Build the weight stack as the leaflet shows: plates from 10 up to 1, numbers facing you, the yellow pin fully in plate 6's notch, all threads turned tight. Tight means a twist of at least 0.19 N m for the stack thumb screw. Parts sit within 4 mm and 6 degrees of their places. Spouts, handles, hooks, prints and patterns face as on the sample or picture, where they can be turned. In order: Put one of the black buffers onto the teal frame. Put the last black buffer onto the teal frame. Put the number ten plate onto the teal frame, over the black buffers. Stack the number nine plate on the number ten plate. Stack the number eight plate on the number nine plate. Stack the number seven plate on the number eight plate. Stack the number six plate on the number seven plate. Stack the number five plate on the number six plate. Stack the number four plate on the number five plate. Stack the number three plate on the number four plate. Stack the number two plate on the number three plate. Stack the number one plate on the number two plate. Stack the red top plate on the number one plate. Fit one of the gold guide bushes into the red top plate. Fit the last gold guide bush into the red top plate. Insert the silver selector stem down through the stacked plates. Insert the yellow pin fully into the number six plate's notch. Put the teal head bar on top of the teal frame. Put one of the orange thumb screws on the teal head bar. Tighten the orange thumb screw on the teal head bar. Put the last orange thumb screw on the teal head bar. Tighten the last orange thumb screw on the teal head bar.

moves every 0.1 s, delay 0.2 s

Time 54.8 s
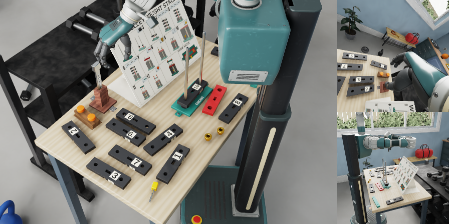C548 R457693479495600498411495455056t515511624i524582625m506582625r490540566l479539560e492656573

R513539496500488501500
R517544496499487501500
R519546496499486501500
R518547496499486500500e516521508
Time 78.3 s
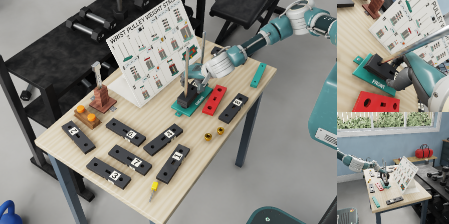C548 R522759514504598517417494556040t515520624i524574625m507575625r490543556l478541551e613684523

Rt500499500i500501500m500501500
Rt500499500
Rt500499500i500502500m500501500
Rt500498500i500502500m500502500
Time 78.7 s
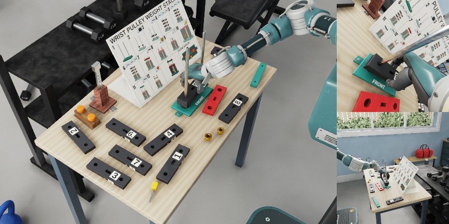C548 R522759514504598517417494556044t515518624i524576625m507576625r490543556l478541551e613684523

Rt500494500i500506500m500506500r500499501l500499501
R500499498t500492500i500506500m500507500r500500503l501497503
Rt500495500i500503500m500504500r500498506l501498505
Rt500499500r500499503
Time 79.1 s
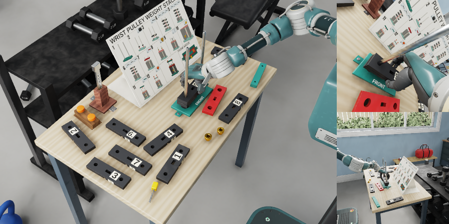C548 R522760514504598517417494556055t515512624i524581625m507582625r490542557l478540552e613684523

Rr500497504
Rr500498504l500501503
hold
Rl500500503
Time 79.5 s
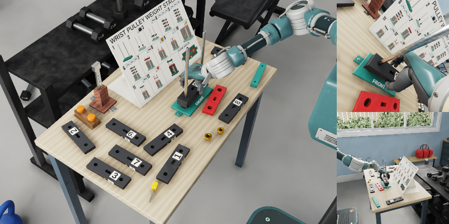C548 R522759514504598517417494556057t515511624i524582625m507583625r490539563l479539556e613684523

Rr500501501
Rr500501501
R501497499
R503487497
R508476493
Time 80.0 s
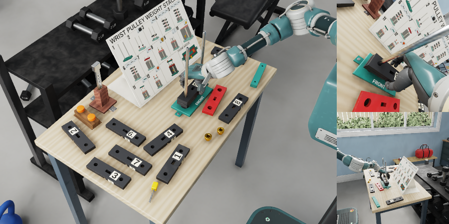C548 R522759514504598517417494556057t515511624i524582625m507583625r490540566l478539559e613684523

R522473484
R537478477e525490508
R547490477498501500500e532493507
R551502482497501500500e538496505
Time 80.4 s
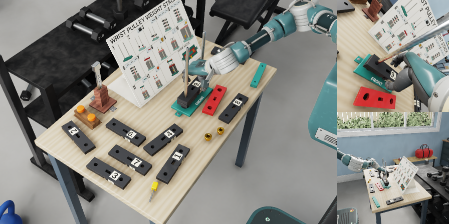C548 R528751510504598517417494556057t515511624i524582625m507583625r490540566l478539559e619681526

R554511486496501500500e543499502
R553513488495502501500e545498500
R546512490495502501500e540496499
R536510492496501500500
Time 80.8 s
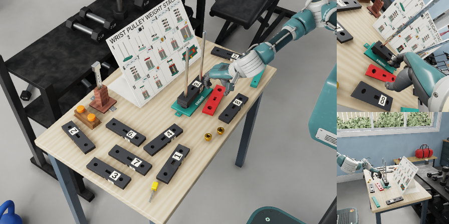C548 R552753502503599512418496558057t515511624i524582625m507583625r490540566l478539559e637679527

R520506495498500500500
R507502497
hold
hold
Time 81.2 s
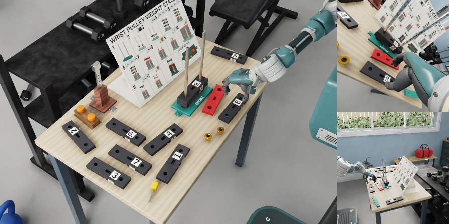C548 R562756500502600508419497558057t515511624i524582625m507583625r490540566l478539559e645678527

hold
hold
R500513499
R500527499
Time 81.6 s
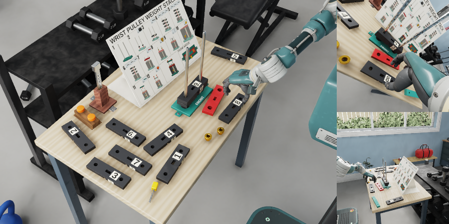C548 R562755500502600508419497558057t515511624i524582625m507583625r490540566l478539559e645678527

R500532498
R500527498
R500522498
R500517499e495506498
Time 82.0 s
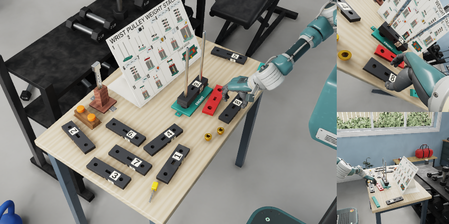C548 R562767500503600508419498558057t515511624i524582625m507583625r490540566l478539559e643684525

R500510499
hold
hold
hold
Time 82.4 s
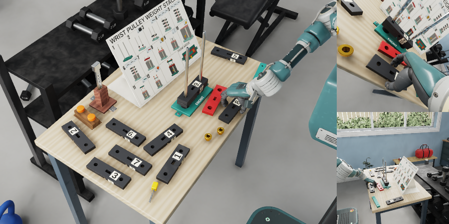C548 R562772500503600508419497558056t515511624i524582625m507583625r490540566l478539559e641686525

hold
hold
Rt501500501
R500500499
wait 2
Rt501502500i500497500m499497500
Rt500504500i500495500m499495500
Ri500495500m500495500
Ri500495500m500495500
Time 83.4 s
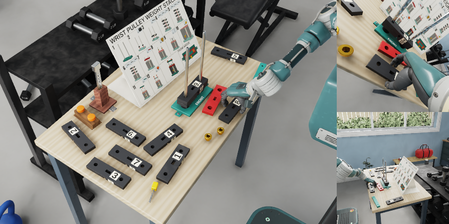C548 R562772500503600508419498558053t515512625i524579625m506580625r490540566l478539559e641686525

Ri500495500m500495500
Rt500504500i500499500m500495500
Rt500505500i500501500m500500499
Rm500501500
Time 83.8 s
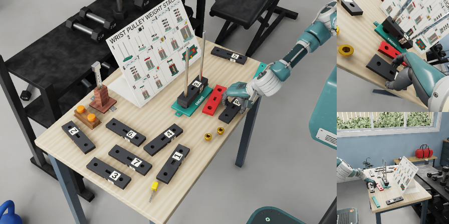C548 R562772500503600508419498558047t514513625i524576625m506575626r490540566l478539559e641686525

Rt501506500
Rt501506499
Rt501506500
Rt501506500
Rt501508499i500496500m500496499
R500501500t502521495i499490498m500489497r500500498l501500498
Rt503532490i498484497m499484495r500500497
Rt503534489i498484496m499483494r500500497l501500497
Rt503535488i498483496m499482494r500500497
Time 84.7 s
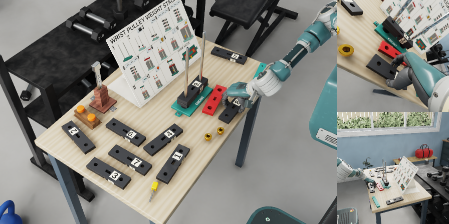C548 R562772500503600508419498558041t515519624i524575625m506575625r490540565l479539558e641686525

Rt504534489r500500497l501500498
Rr500500497l500500498
Rr500500497l500500498
hold
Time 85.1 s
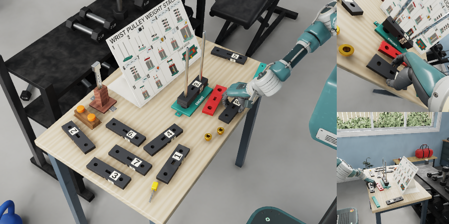C548 R562772500503600508419498558040t515520624i523575625m506575625r490540561l479539555e641686525

R500498500r500501497l500501498
R500490499
R500478499
R499463499t502535488r500501499l500501499
R497451499
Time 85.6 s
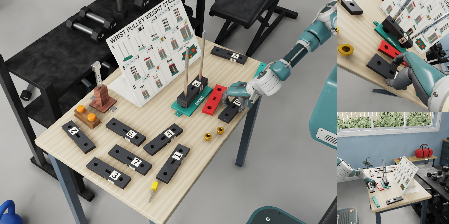C548 R562770500503600508419498558040t516520624i523575625m506574625r490541557l479540552e642684525

R491446501e503477506
R484446504r499501499l500501499e495477506
R478447506e491479506
R477447506e491480506
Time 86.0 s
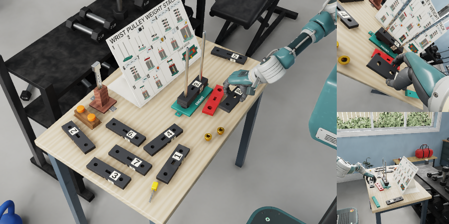C548 R560751501503600508419497558040t515520624i523575625m506574625r490541557l478541552e644676528

R478446505e489480505
R479446505500499500500e488480504
R479446504e487480504
R479446504t501534488r500501500e485481503
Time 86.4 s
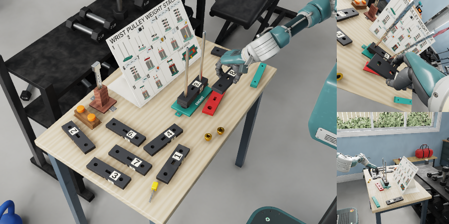C548 R551730504503600508419498558040t515520624i523575625m506575625r490542556l478542551e639668530

R479446504501499500500e483482502
R478447505e483482502
R476449506501499499500e478479501
R472451507
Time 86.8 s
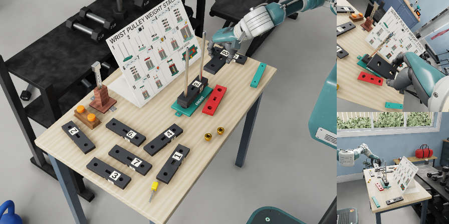C548 R542708506503600508418498557040t514520624i523575625m506575625r490543556l478542551e632660531

R466460510500499500500
R463471513500499500500
R470489512
R481502508
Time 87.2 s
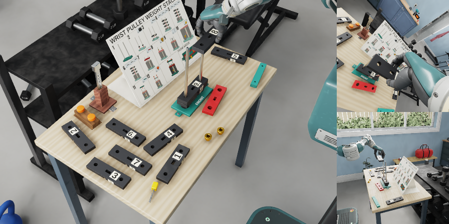C548 R529691510504600509417498556040t514520624i523575625m506575625r490543556l478542551e620654530

R492506503
hold
hold
hold
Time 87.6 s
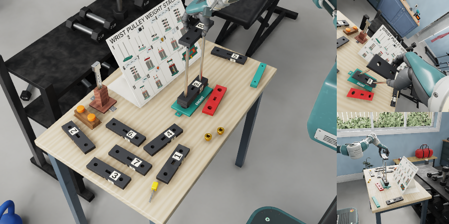C548 R521691514504600509417499556040t514520624i523575625m506575625r490543556l478542551e616655530

hold
R501503498
R501509498501500501500
R501512498
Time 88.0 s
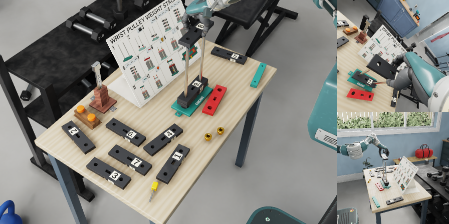C548 R522692514504600509417498556040t514520624i523575625m506575625r490543556l478542551e616655530

R501510498e502504500
R500509498e501501500
R500507498
R501504498
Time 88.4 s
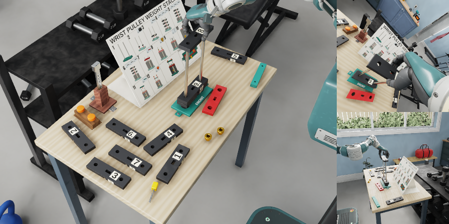C548 R522697514503600509417497556040t514520624i523575625m506575625r490543556l478542551e617657530

hold
hold
R500497498
hold
